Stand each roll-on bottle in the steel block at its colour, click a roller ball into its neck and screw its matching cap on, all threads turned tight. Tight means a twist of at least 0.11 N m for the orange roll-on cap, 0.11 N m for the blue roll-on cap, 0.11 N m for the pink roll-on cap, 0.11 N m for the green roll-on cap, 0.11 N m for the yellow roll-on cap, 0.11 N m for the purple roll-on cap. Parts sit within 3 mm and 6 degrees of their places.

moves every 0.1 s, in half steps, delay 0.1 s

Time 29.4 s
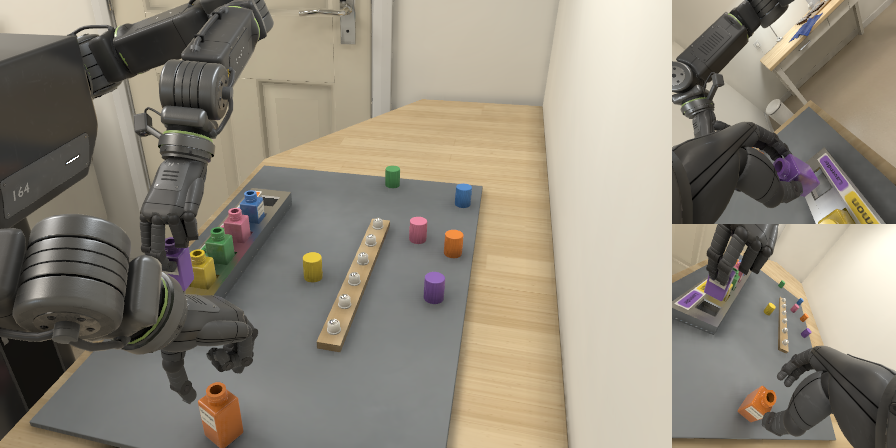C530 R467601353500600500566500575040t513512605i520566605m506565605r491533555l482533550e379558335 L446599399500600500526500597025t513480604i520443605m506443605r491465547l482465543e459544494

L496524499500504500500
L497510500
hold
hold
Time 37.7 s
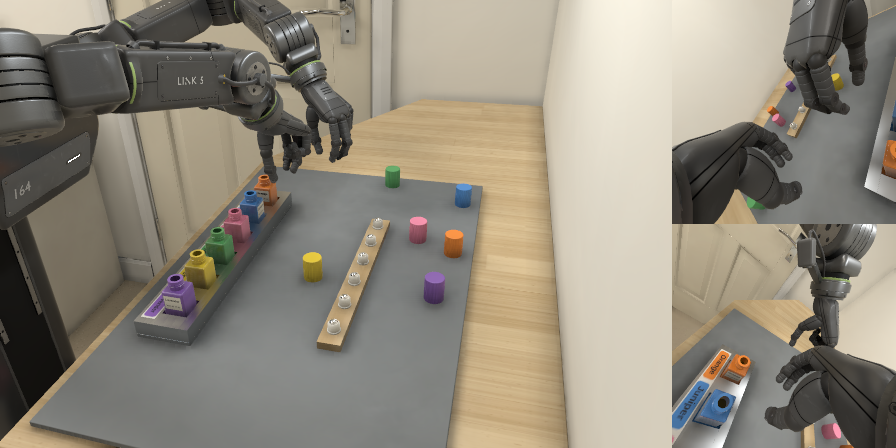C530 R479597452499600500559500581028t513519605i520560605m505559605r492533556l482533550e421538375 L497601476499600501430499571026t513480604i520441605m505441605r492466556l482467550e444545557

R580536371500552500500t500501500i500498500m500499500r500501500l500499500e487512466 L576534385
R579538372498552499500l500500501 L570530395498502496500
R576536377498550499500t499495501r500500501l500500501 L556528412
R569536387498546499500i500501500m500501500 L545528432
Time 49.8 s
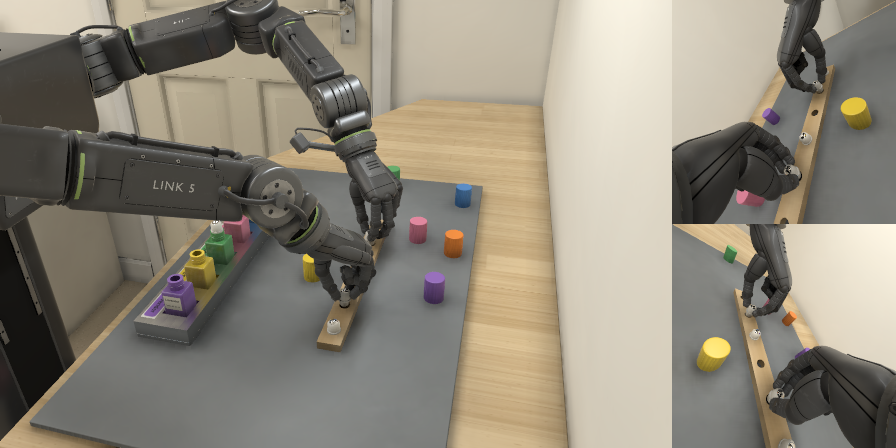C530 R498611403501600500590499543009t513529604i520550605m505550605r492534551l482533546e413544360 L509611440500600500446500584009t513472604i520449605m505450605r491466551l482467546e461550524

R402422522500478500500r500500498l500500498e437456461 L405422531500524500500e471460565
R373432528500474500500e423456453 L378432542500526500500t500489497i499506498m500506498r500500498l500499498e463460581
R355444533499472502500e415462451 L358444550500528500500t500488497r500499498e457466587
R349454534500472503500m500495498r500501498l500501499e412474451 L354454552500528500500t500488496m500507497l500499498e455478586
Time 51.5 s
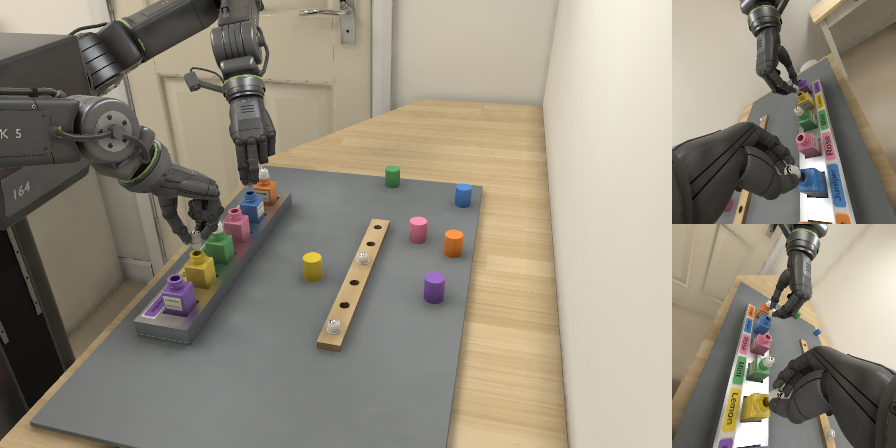C530 R450597414500600500572500569009t513529604i520550605m505550605r491535547l482535542e385535344 L463597457500600500476500597009t513471604i520450605m505450606r492464547l482465543e447542552

R496518499e506520495 L497516500
R496520499e507524493 L497520500
R497518500e506518495 L497518500
R497512500500500497500t500508497i499495498m500496498r500501500 L497514500t499491498i499505499m500505498
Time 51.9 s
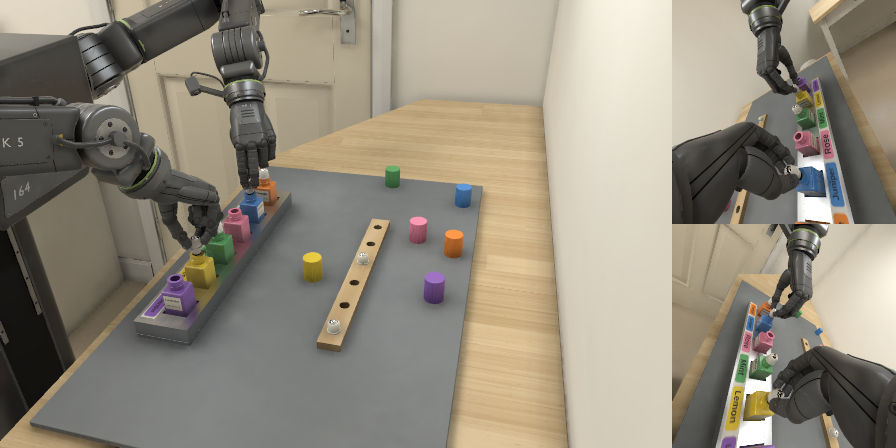C530 R450600413500600500572500569009t513529604i520550605m505550605r491535547l482535542e385538343 L463600457500600500476500597009t513471604i520450605m505450606r492464547l482465543e447543552

Rt500503499i500498499m500499499r500501500 L499506502500498500500t500497499i500502499m500502499
R497502500500498500500t500499500i500501500m500501500r500499500 Lt501500500i500499500m500499500
R498500499500500500500t500499500i500502500m500502500r500499500 Lt500501500i500498500m500498500
R500496500t500499500i500502500m500502500 L497496500500500500500t500501500i500498500m500498500
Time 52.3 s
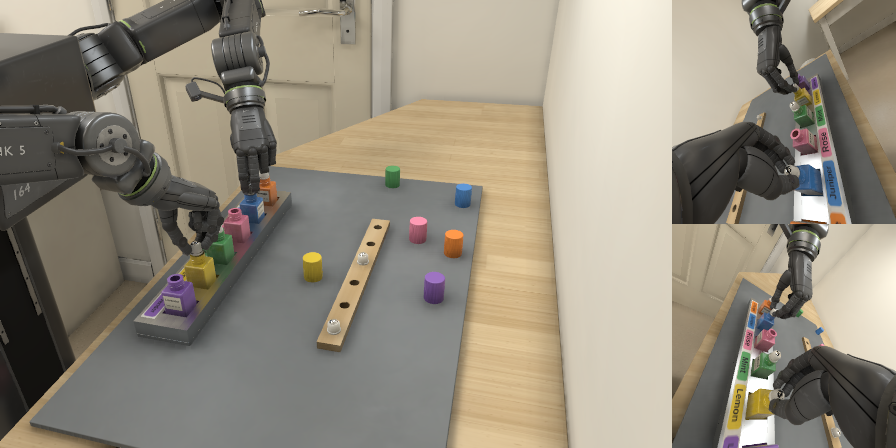C530 R450601413500600500572500570011t513527605i520551605m505551605r491535547l482535542e385539343 L463601457500600500475500597011t513473605i520449605m505449606r492464547l482465543e447544552

R499490502t500498500i500503500m500502500 L498490499500502500500t500502500i500497500m500498500
R498482503t500504500i500497500m500498500r500499508l501498508 L498482499t500498500i500503500m500504500r500502508l501502507
R498478503t500506500i500495500m500496500 L498480499t500498500i500505500m500506500
R499480502m500496500 L498480499m500506500
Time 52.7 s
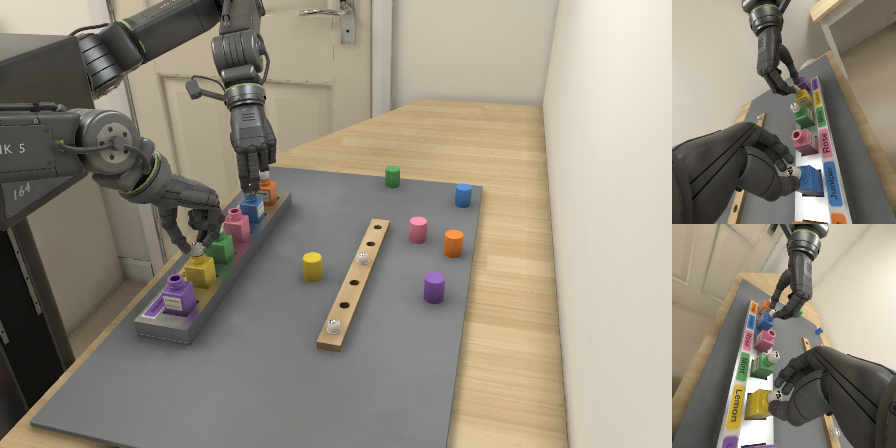C530 R450600413501600500572500569011t513528605i520552605m505552605r491534551l482533547e385538343 L463599457500600500476500597011t513473605i520448606m505450606r492466552l482467546e447543552

R499486502t500505500i500495500m500496500r500500502 Li500506500m500506500
Rt500505500i500495500m500496500 L498492499i500505500m500505500r500500501l500500501
Rt500505500i500495500m500496500 Li500506500
R499500502i500495500m500495500 L499500502t500494498i500502499m500503498
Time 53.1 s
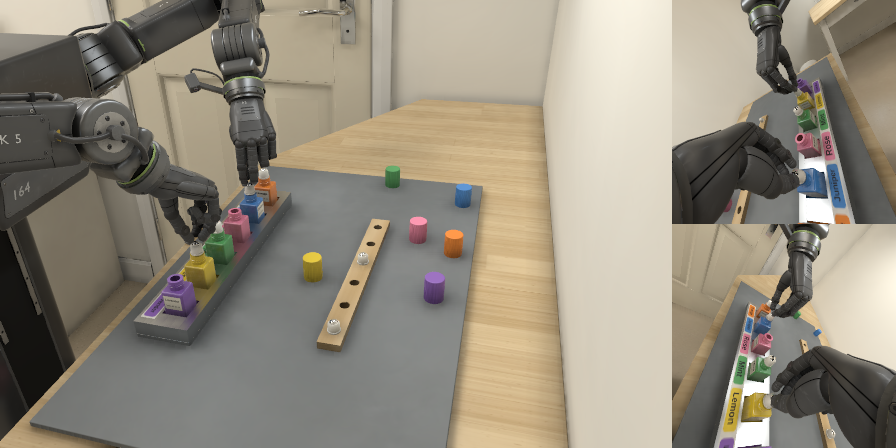C530 R450597414501600500572499569000t513535605i520545606m505547605r491534555l482533550e385538343 L463597456500600500476500597003t513472605i520455606m505457606r492466555l482467550e447543552

R497506500i500498500m500499500 L499506502t500489497i499504498m500504497r500500498l500500499
R497514500t501507498i499496499m500498499l500500499 L499514502t501485496i498506497m500506497l500500498
R497518500t501508497i498496498m500497498r500500499l500500498 L497518500i499503498r500500497l501500498
R498522499t501510497i499496498r500500498 L497518500t500497500i500499500m500501500l501500498
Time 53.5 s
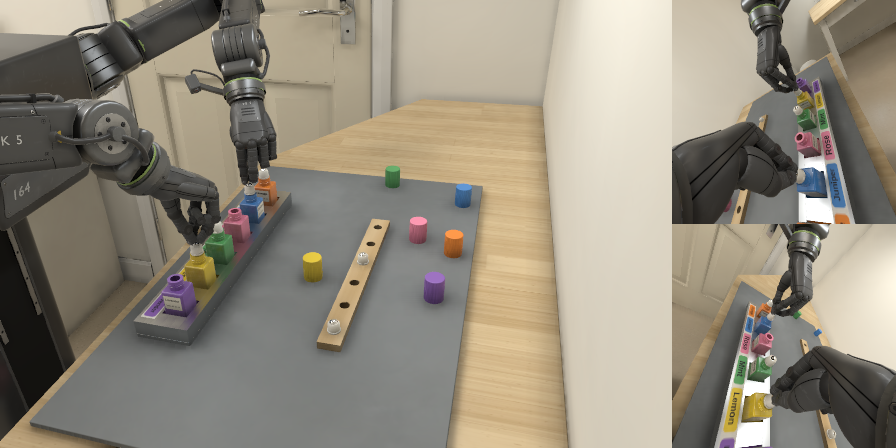C530 R450598414501600500572499569000t512536605i520542606m505545605r492534555l482533550e385538343 L463599457500600500476500597000t513466604i519460605m506460604r492466554l482467549e447543552

R498524499r500500497l500500498 L497520500t501494498i500500499m499502499r500500498l500500498
R500528500m500496499l500500498 L500522500r500500498l500500498
Rr500500498 Lt501491497i500501499m500502500
Rr500501498l500501498 L502522501r500499499l500499499
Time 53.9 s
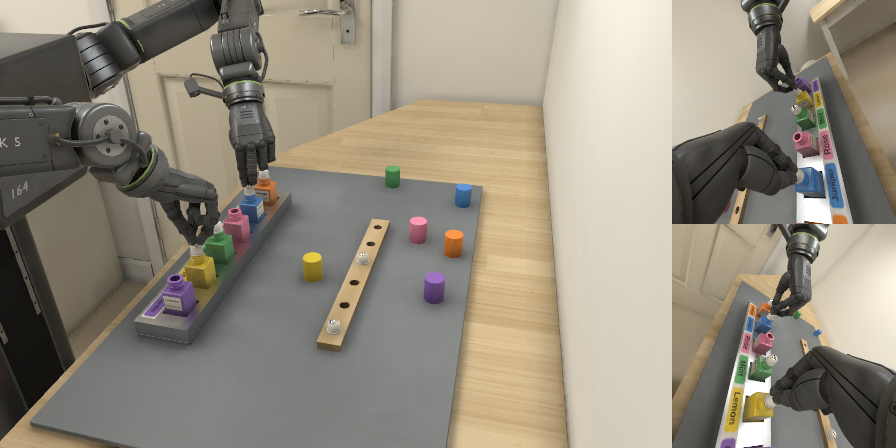C530 R450599414502600500572499569000t512538605i520541605m505545605r492534552l482533547e385538343 L462599456501600499476501597000t512468604i519461604m505462603r492467551l482467546e448544552

hold
hold
R501514498 L500508503
R501500498 L502494501
R505474496500506503500e492484504 L507466497502496501500
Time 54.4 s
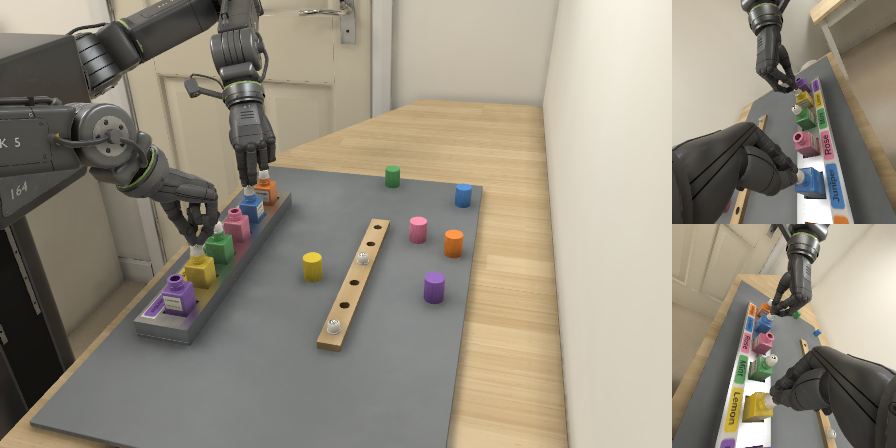C530 R450599414502600500572499569000t512538605i520541605m505545605r492535551l482534546e385539343 L463599456500600500476500597000t513468604i519461604m505462604r492466550l482466546e448544552

R516450491499512502500i499498499 L514442490500492500500t500493498
R538448480500520500500t501502499i500503500m500501499r500500501l501500501 L537444475500486500500t500499500i500496501m500498500r500500501l500500501e506466470
R564468467500526500500t501491500i500511501m500509500r500500502l500500501 L559470458500484500500t500504500i501492502m500494500r500501502e522472447
R592506452500530500500t501484500i501516501m500514500l500500501 L590508441500480500500t500509500i501488501m501488500r500501503l500500502e538484424
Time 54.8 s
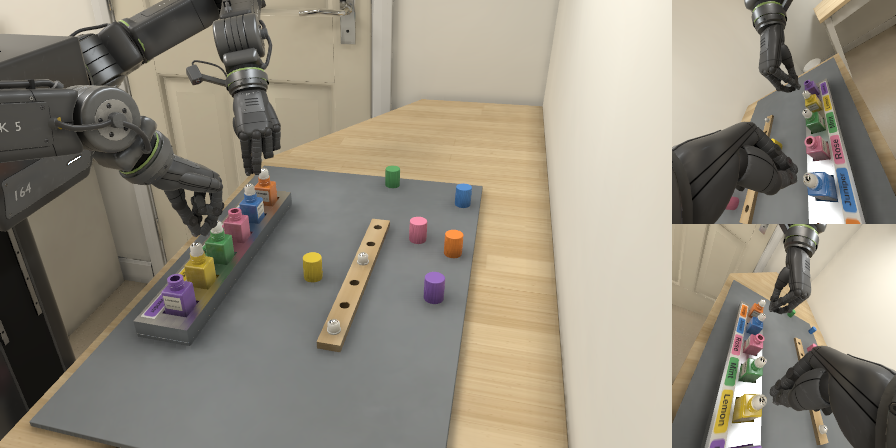C530 R454592412500600500577500564000t512536605i520542605m505545605r492535551l482534546e385535344 L467592454500600500471500596000t512468605i519460605m505460605r492466551l482466546e448539548

R614534441500534500500t501484500i500515500r500500502l500500501 L609536427500476500500t500514500i501484501m501484501
R625552436500538497500i500510499m500507500l500500501 L620552423498474499500t500512500i501483500m500486501r500500502
R626558434500540497500r500500502l500500501e570520532 L621558421500474497500t500506500i500490500l500500501
R618556439500538497500l500500501e571522535 L613556425500476497500t500501500r500500502l500501502
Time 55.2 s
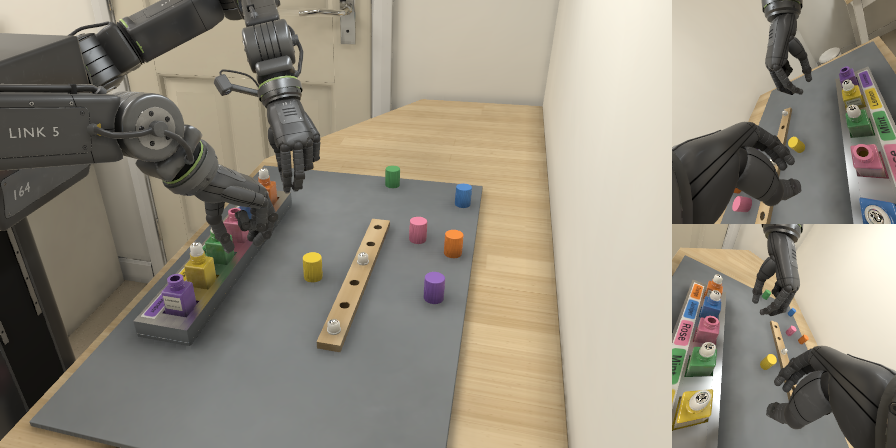C530 R473597402500600500588500547025t513521605i520558605m505558605r492534553l482534547e395537348 L485597442499600500459499591025t512481605i520443606m506443605r492467554l482466548e456541532

R610550443498534499500l500500501e569524538 L604552431500476497500t500499500
R592546452498530499500r500500501l500500501e560530532 L589548442498480496500
R574540464498524496500e548542522 L571542454498484496500
R548534477498516496500r500499501e534540511 L545534470500488497500
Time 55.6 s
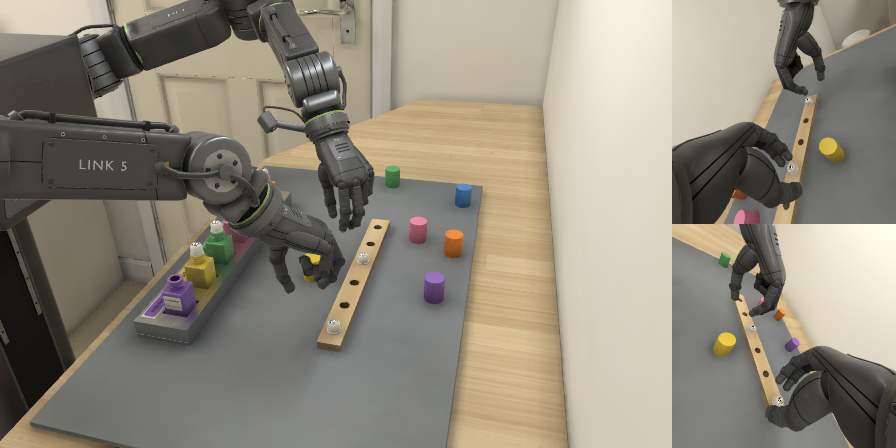C530 R491606393499600500595501530026t513520605i520559605m505559605r492534555l481534549e405542353 L502606431499600500448499585027t512480605i520441606m506441606r492467556l482467550e461547517

R525526488500510497500l501499501 L524528483
R509516494 L509518494
R501508498
hold
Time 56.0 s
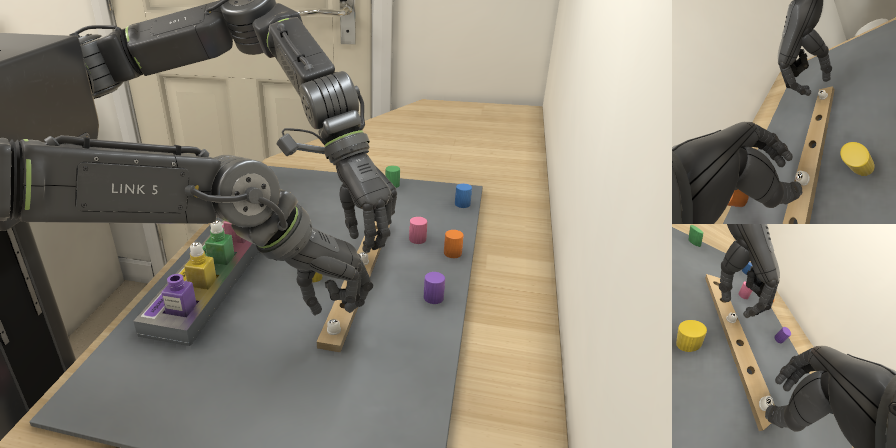C530 R496610390500600500597500524026t513520605i520559605m505559605r492534556l482533550e407546354 L506610427499600500444499583027t512480605i520441606m506441606r492467556l482467550e462549513

L499500502
hold
hold
R497514500 L497512500498500499500
R497526500t500503500i500498500m500498500 L497526500t500497500i500504500m500503500
